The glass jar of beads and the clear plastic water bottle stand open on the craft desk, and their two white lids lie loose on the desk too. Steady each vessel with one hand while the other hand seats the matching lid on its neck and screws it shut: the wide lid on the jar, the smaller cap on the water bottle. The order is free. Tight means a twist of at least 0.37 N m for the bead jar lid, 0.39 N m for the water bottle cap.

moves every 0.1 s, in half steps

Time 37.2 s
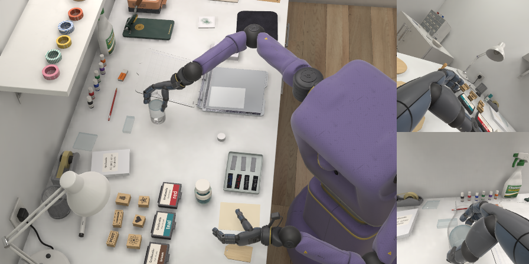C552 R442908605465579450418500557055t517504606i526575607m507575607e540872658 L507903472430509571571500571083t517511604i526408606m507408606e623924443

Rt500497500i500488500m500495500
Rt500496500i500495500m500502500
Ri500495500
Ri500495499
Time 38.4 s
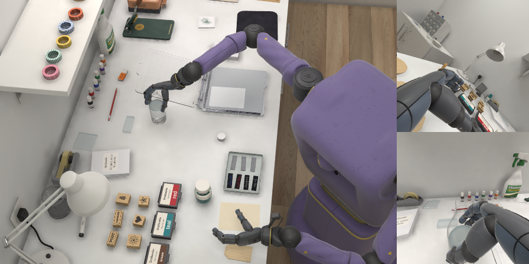C552 R442908605465579450418500557052t517503606i526570607m507570607e540872658 L507903472430509570571500571083t517511604i526408606m507408606e623924443

Rt501525498
Rt500525497i500481495m500489498
hold
Rm500489498
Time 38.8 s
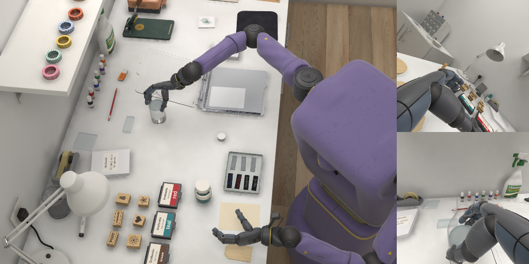C552 R442908605465579450418500557049t519505606i526569606m507569606e540872658 L507903472430509570571500571083t517511604i526408606m507408606e623924443

hold
hold
Rt498525497
R502494499
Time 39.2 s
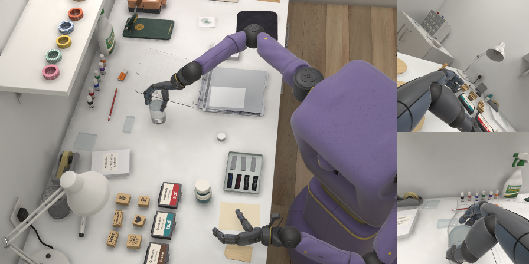C552 R442908605465579450418500557049t519505606i526569606m507569606e540872658 L507903472430509570571500571083t517511604i526408606m507408606e623924443

hold
hold
R503476495t497525497
R500456487
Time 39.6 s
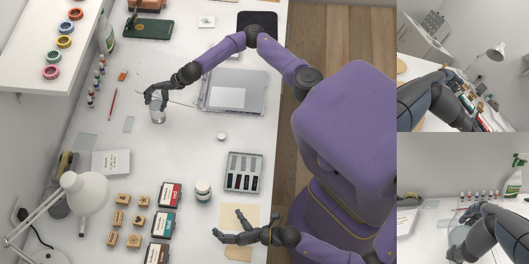C552 R442908605465579450418500557049t519505606i526569606m507569606e539872658 L507903472430509570571499571083t517511604i526408606m507408606e623924443

R494444460
R488446435
R490456415500498500500
R498468408
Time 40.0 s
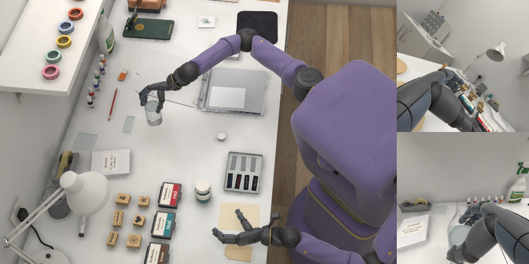C552 R439897592465579449418500557049t517504606i526569606m507569606e531872652 L507903472430509570571499571083t517511604i526408606m507408606e623924443

R513480408
R526486405e456494453
R536492409e463492457
R540492409498498501500
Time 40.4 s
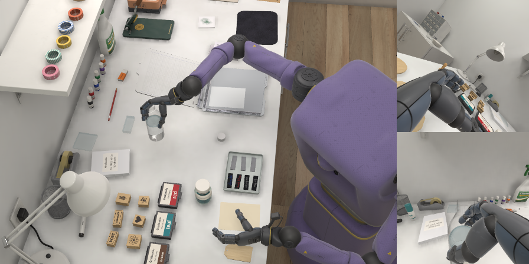C552 R442895574465579449418500557049t517504606i526569606m507569606e523871643 L507903472430509570571499571083t517511604i526408606m507408606e623924443

R540496409t498525497m500490498
R538496410500498500500
R540496409
R541494411
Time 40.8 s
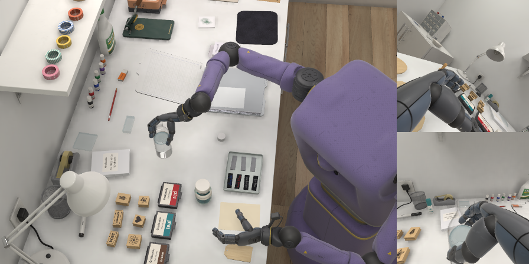C552 R451895552466579449417500556049t517504606i526569606m507569606e515870632 L507903472430509570571499571083t517511604i526408606m507408606e623924443

R541494411e466490427
R541496411500498500500
R541494411
R541498411
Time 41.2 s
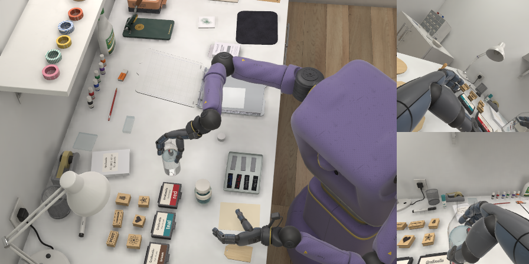C552 R458895535466579448416500555049t517504606i526569606m507569606e509869617 L507903472430509570571500571083t517511604i526408606m507408606e623924443

R540496409e480492410
R538494410500498500500
R540492409
R543498413
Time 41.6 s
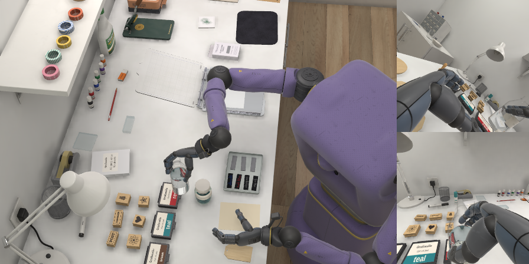C552 R466895515466579448416500554049t517504606i526569606m507569606e505868598 L507903472430509570571499571083t517511604i526408606m507408606e623924443

R549502417e500500410
R557506423e505498417
R567514434500498500500e508506426
R573526445e510514434
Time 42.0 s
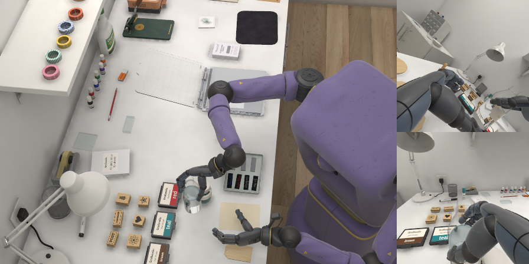C552 R477896498467579448416500554049t517504606i526569606m507569606e506868581 L507903472430509570571499571083t517511604i526408606m507408606e623925443

R563538461e511522448
R548546472e509526462
R527542487
R510528497
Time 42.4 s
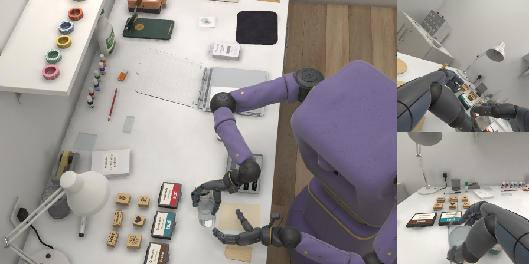C552 R489906490467579448416500553049t517504606i526569606m507569606e508873573 L507903472430509570571500571083t517511604i526408606m507408606e623924443

R503510501
hold
hold
hold
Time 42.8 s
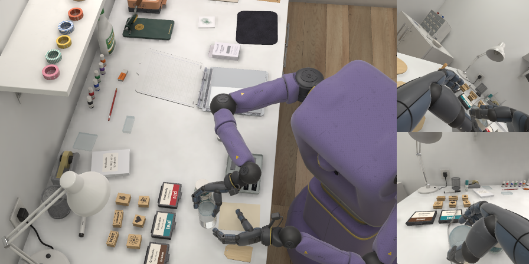C552 R489908489467579448415500553049t517504606i526569606m507569606e508874573 L507903472430509570571500571083t517511604i526408606m507408606e623924443

Rt498513500i500491499m500495500
Rt499500500i500501500m500501500
R501498502t500498500i500502500m500502500
R501496502t500497500i500504500m500504500
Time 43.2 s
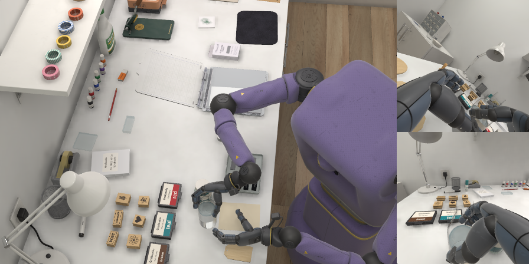C552 R489908489467579448415500553053t517502606i526571607m507571607e508874573 L507903472430509570571499571083t517511604i526408606m507408606e623924443

Rt500491500i500512500m500513500
R503494503t500488498i500515500m500518499 L501498504
R511484515t500489498m500512500 L491504511
R519472532501498502500t500493498 L481510521
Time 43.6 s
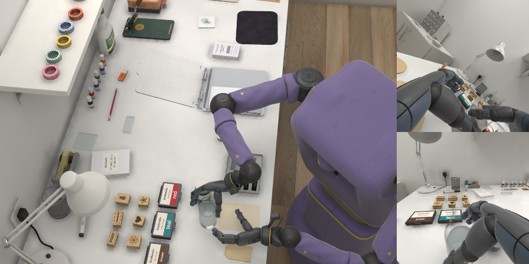C552 R490907491467579448416500553080t517490604i526586607m507586607e507873574 L506903472430509570571499571083t517511604i526408606m507408606e623925444

R526464555505488503500t499499500m500501500 L479512526
R529462572509476503500t500511502i500494500m500494500e487476578 L481512525
R525472584517460507500t500513502i500488500m500488500e490476606 L488508516
R515486587522448510500t500513501i500488500m500488500e498482625
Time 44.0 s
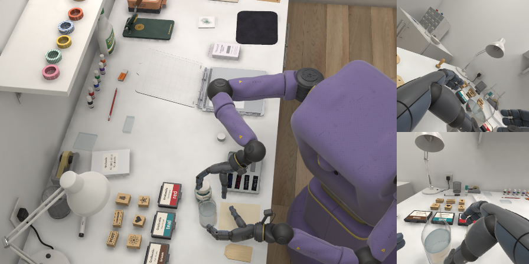C552 R495901502472581448409496542075t517494605i526584607m507584607e505869590 L502906477430509571571499571083t517511604i526408606m507408606e619926449

R508496590524442509500t500503500i500499500m500500499
R505502589524442509500t500512501i500494500m500497500
R505504589524442509500t500502500i500499500m500499500
R505504589524442509500t500511500i500491499m500495500
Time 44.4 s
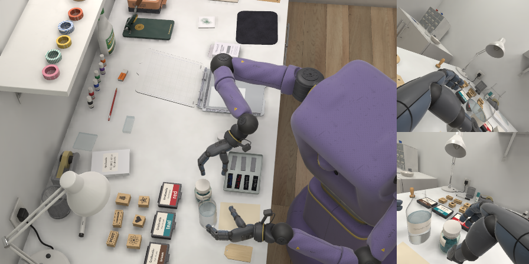C552 R497901524489589455401485494053t517506606i526575607m507575607e510868620 L502907477430509571571499571083t517511604i526408606m507408606e619926449

R503504589524442509500t500500499i500499500m500499500
R505504587522444510500t500505500i500494500m500497500
R504504585522444510500t500497500i500501500m500501500
R503502583522446510500
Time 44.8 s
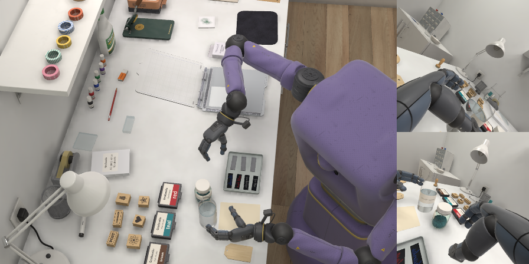C552 R498903543500595468414483451047t517509606i526572607m507572607e525871645 L502906477430509571571500571083t517511604i526408606m507408606e619926449

R504502578522448510500
R505504576522448510500
R505506576522448510500
R506506578522448510500
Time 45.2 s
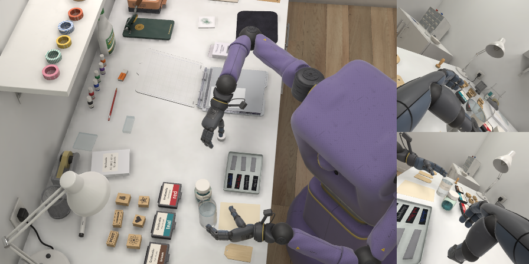C552 R499904561502599484440488421051t517507606i526574606m507574606e538872657 L502906477430509571571499571083t517511604i526408606m507408606e619926449

R508510577521446508500e530510522
R508522577521448508500e527512519
R506534565517458507500e521510512
R504538539510476505500 L503496501
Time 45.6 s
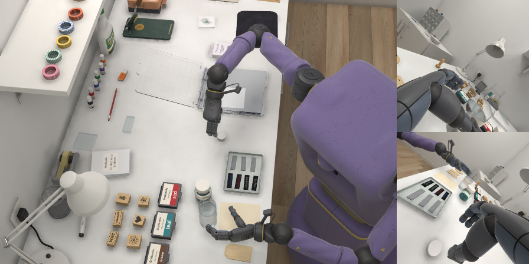C552 R500909577500600498472498404051t517507606i526574606m507574606e545875661 L502906477430509571571500571083t517511604i526408606m507408606e619926449

R504536513
R503520501
R502504499
hold
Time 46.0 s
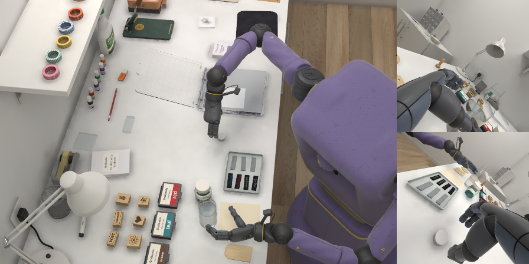C552 R500915579500600500476500403051t517507606i526574606m507574606e546875662 L502907477430509570571499571083t517511604i526408606m507408606e619926449

hold
hold
R513510500 L492500509
R523526499 L479502519501500502500
R527540500502502499500 L463502535
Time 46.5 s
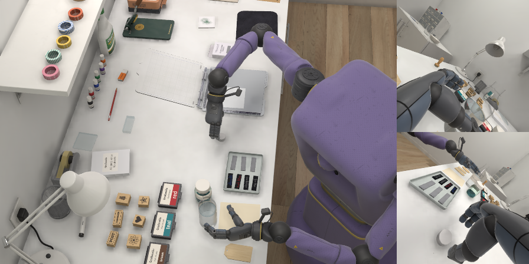C552 R502918579500600500475500403051t517507606i526574606m507574606e548875663 L500907479430509571571500571083t517511604i526408606m507408606e617926451

R525546498t500504500i500494500m500494500 L455500544
R516540499t500511500i500488500m500488500 L459500543
R508528499i500488500m500488500 L467498536t500494501i500505500m500505500
R502512499t500510500i500488500m500488500 L477496526e473486519
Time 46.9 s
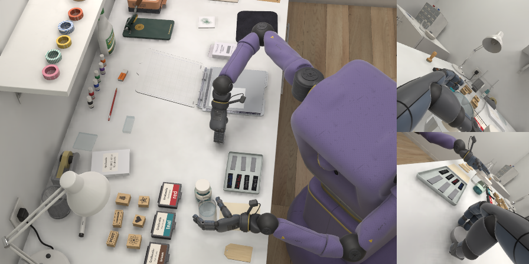C552 R505927579500600501475501403033t517515606i526564607m507564607e549875663 L490908488430508571571500571083t517510604i526409606m507409606e608925461

Rt500510500i500495500m500495500 L485496518t500493501i500505500m500505500e480486509
R502498499t500510499i500495500m500495500 L494498508t500496501i500505500m500505500e489492504
Rt500505498i500496498m500498499 Lt500501500i500505500m500505500
Rt501516495i500488495m500493497 Li500505500m500505500
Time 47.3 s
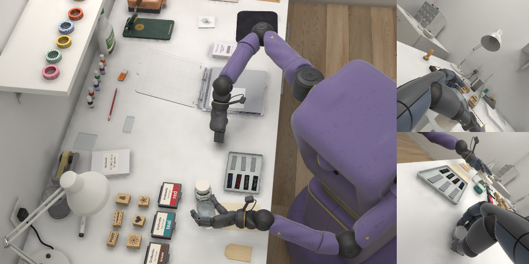C552 R505927579500600501475501403025t517518606i526559607m507559607e549875663 L488908490430508571571500571073t517505605i526416606m507416606e606923462

Rt502526491i500481492m500489496 L502496499i500505500m500505500
Rt503529489i500480491 Lt500501500i500505500m500505500
Rt503530489i500479491m500488496 Li500505500m500505500
Li500505500m500505500
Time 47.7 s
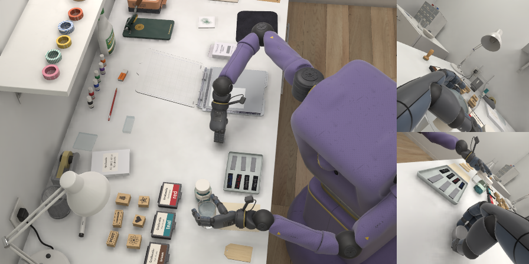C552 R505927579500600501475501403022t517519605i526557606m507557606e549875663 L488908490430508571571500571070t517506605i526421606m507421606e606923462

Li500505500m500505500
Li500505500m500505500
Li500505500m500505500
Li500505500m500505500
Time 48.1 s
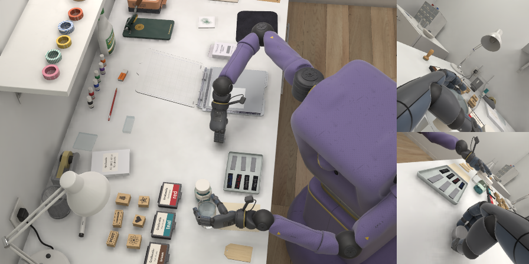C552 R505927579500600501475501403022t517519605i526557606m507557606e549875663 L488908490430508571571500571064t517507605i526428606m507428606e606923462

Li500505500m500505500
R503494501 Li500505500m500502500
R502478499 Li500505500m500499500
R496458495500498500500 Li500505500
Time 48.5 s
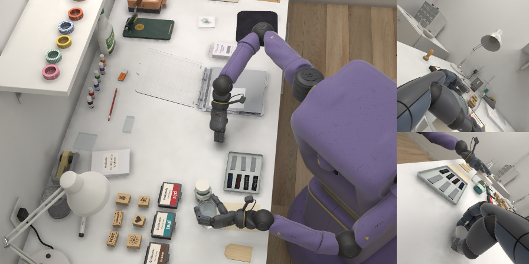C552 R505926579500600501475501403022t517519605i526557606m507557606e549875663 L488908490430508571571500571060t517507605i526432607m507432607e606923462

R476442478500490500500 Li500505500
R452434461500480500500
R443438439500472500500 Li500505500
R448446422500470500500 Li500505500
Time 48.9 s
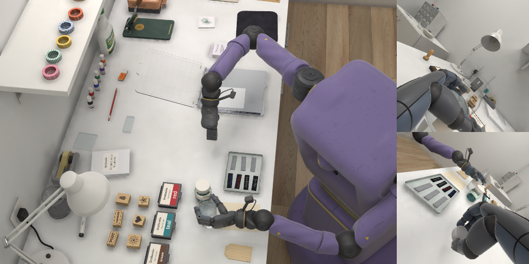C552 R496914571501600501488501401022t517519605i526557606m507557606e536873656 L488908490430508571571500571059t517507605i526433607m507433607e606923462

R463448409501470502500 Li500505500
R477448402501470502500e416472407 Lt500491502i500505499m500503500
R485450400500470500500 Lt500480503i500512497m500506499
R487450401498472501500 Lt501469501i500518494m500510497
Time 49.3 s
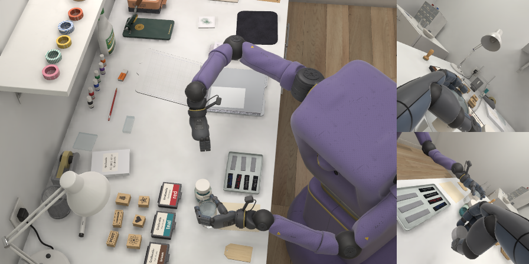C552 R489903550500600501510501401022t517519605i526557606m507557606e519867637 L488908490430508571571500571052t517502606i526434607m507434607e606923462

R487452401498472501500 Lt501468500i500521493m500512497
R487450399501470502500 Lt501472498i500523492m500513496
R489452399500470500500 Lt500476498m500514496
R489450399500470500500e474472374 Li500523491
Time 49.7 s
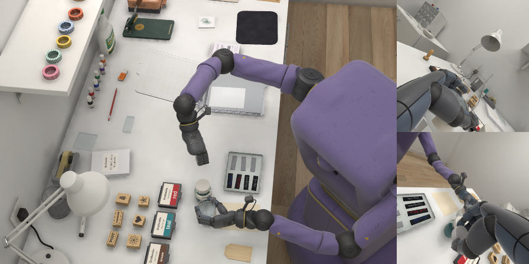C552 R486895531500600501529501404022t517519605i526557606m507557606e508862613 L488908490430508570571500571043t518493607i526435606m507435606e606923462

R488452403500472500500e485470368
R489450405499472503500 L503498501
R495458411501476502500 L503500501e498494492
R504462421501478502500 L502500499498500501500e496492489
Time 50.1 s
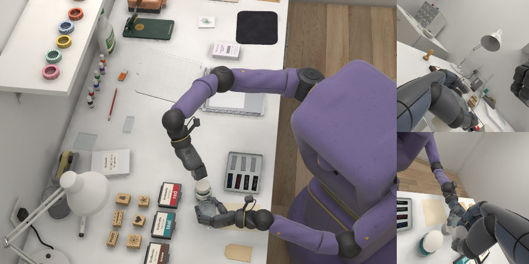C552 R482884508500600501551501414022t517519605i526557606m507557606e507856585 L488908490430508571571500571041t518492606i526435606m507435606e606923462

R510464427500480500500 Le498494492
R524470431498480501500
R539474431498478501500
R539490445501482502500 Lt498479499i500522492
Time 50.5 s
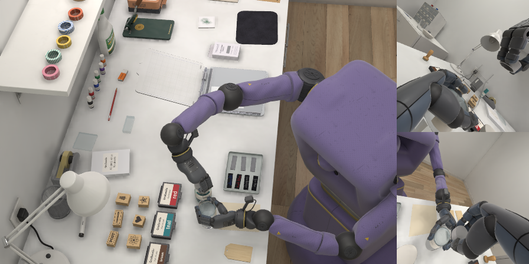C552 R486878494500600500563500422022t517519605i526557606m507557606e514852562 L488908490430509570571501571041t518492606i526435606m507435606e606922461

R529514466
R515524487500498500500 L503500501
R506514500
R505502503
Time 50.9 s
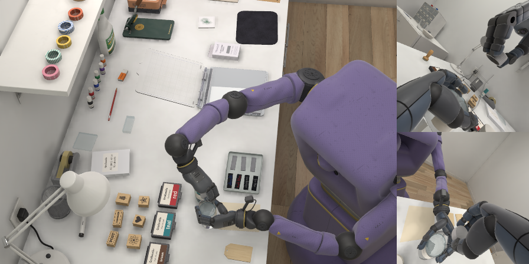C552 R490881487500600501568500426022t517519605i526557606m507557606e516854557 L488908490430509570571501571042t517493607i526436606m507435606e606922461

hold
hold
L502500499
hold
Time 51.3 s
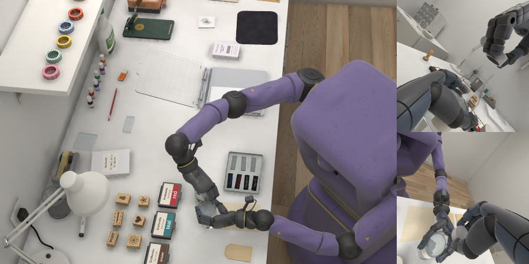C552 R490881487500600501567500426022t517519605i526557606m507557606e516854558 L488908490430509570571501571042t517493607i526436606m507435606e606922461

R506500504
hold
hold
R505498503
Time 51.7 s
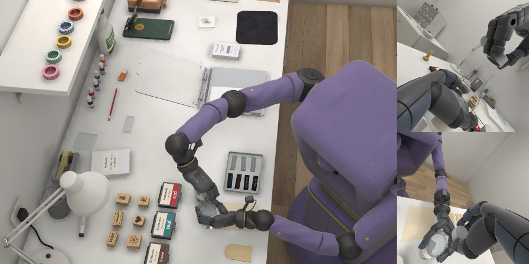C552 R490881488500600500567500426022t517519605i526557606m507557606e515854558 L488908490430509570571501571042t517493607i526436606m507435606e606922461

hold
hold
Rt502529490
hold
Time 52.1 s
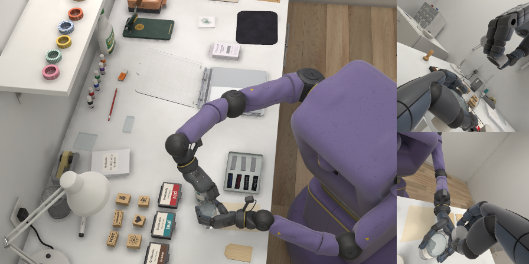C552 R490881488500600500567500426022t517519605i526557606m507557606e515854559 L488908490430509570571501571042t517493607i526436606m507435606e606922461

Lt498479499
hold
hold
R506502504
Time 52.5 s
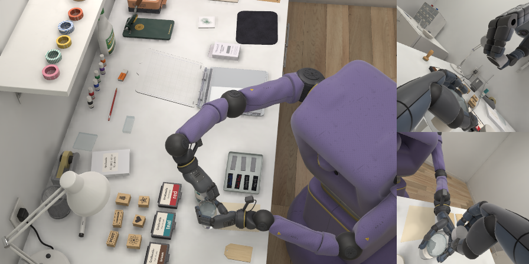C552 R490881488500600501567500426022t517519605i526557606m507557606e515854559 L488908490430509570571501571042t517493607i526436606m507436606e606922461

R508508506
R508512506
R510512505
R510508505
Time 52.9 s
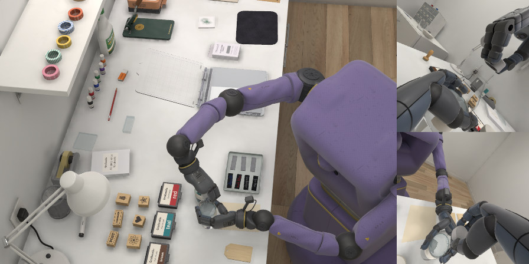C552 R491884489500600501567500426022t517519605i526557606m507557606e513856562 L488908490430509570571501571042t517493607i526436606m507436606e606922461

R506500504499500503500
hold
hold
hold
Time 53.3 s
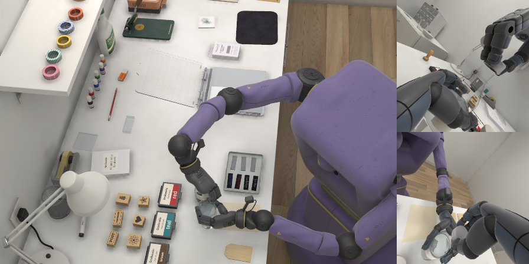C552 R492884489499600500567501426022t517519605i526557606m507557606e513856563 L488908490430509570571501571042t517493607i526436606m507436606e606922461

hold
R503498501
R502498499
hold
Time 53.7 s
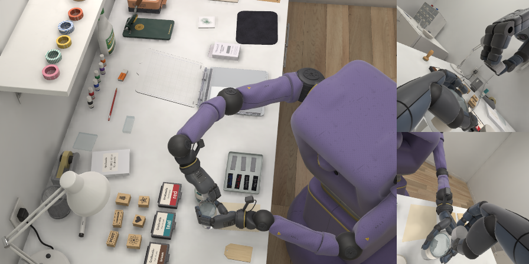C552 R491884489499600500567501426022t517519605i526557606m507557606e513856563 L488908490430509570571501571042t517493607i526436606m507436606e606922461

hold
hold
R505500503
R505504503
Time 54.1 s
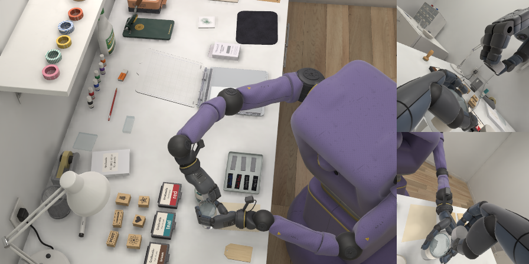C552 R492885489499600500567501426022t517519605i526557606m507557606e513856563 L488908490430509570571501571042t517493607i526436606m507436606e606922461

R503506503
R503506501
R503504501
R503504501
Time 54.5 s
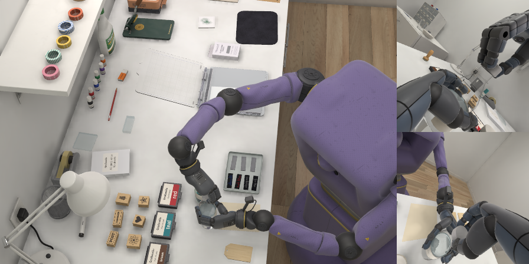C552 R491886489499600500568501426022t517519605i526557606m507557606e512857563 L488908490430509570571501571042t517493607i526436606m507436606e606922461

hold
hold
hold
R505502503
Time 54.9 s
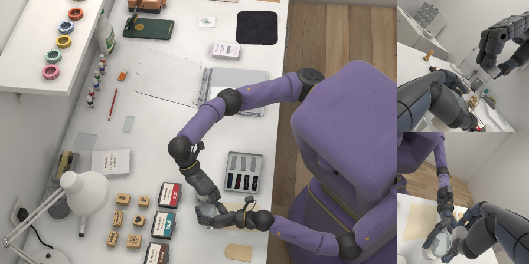C552 R491887489499600500568501426022t517519605i526557606m507557606e512858563 L488908490430509570571501571042t517493607i526436606m507436606e606922461

R505506503e501500496
R503508501500508500500
R503502501500518500500
R503500501500542500500
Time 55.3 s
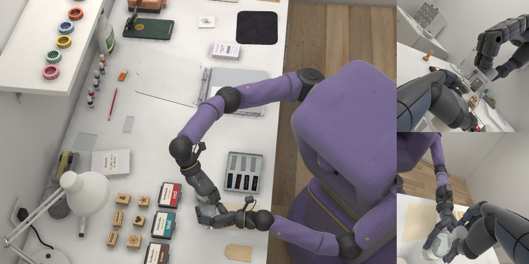C552 R491888489499600500563500422022t517519605i526557606m507557606e511857566 L488908490430509571571501571042t516493607i526436606m507435606e606922461

R503500501500566500500e483486566
R503500501500576500500 Lm500512497
R504500501499576498500e497468556
R504502501497576499500
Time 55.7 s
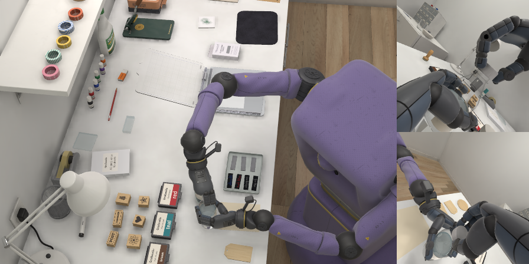C552 R491888489499600500516500401022t517519605i526557606m507557606e509852580 L488908490430509571571501571042t516493607i526435606m507435606e606922461

R504502501500576500500
R504500501500574500500
R504502501500574500500e521448500
R504502501500574500500
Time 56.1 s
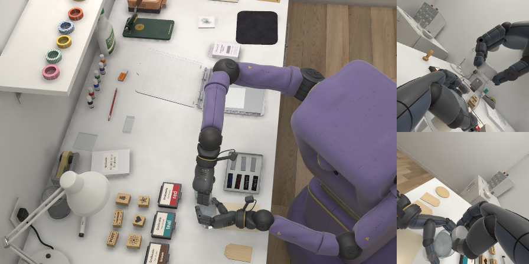C552 R491888489499600500462500408022t517519605i526557606m507557606e512842585 L488908490430509571571501571042t516493606i526436606m507436606e606922461

R504502501500576500500
R504502501499578498500
R504502501501586497500
R504502499502598499500
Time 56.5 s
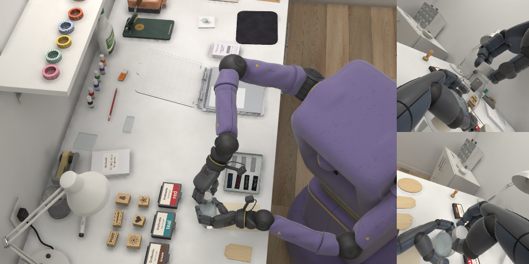C552 R491888489500600499417500444022t517519605i526557606m507557606e517833579 L488908490430509571571501571042t516493606i526436606m507436606e606922461

R506502498502606499500
R506502500500610500500
R504502501500610500500e523536402 L500500500500500500500
R504502501502610499500
